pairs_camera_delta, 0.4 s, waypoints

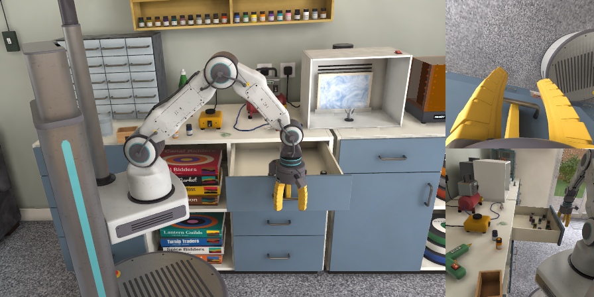R 210 178 1138, 5 92 40, -89 22 -39, 61. Camera 987, -5 -92 -40

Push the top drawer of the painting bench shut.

position x=+5 y=-14 z=+60 rotation rx=+0.2 ry=+2.5 rz=-5.6 grip=-1
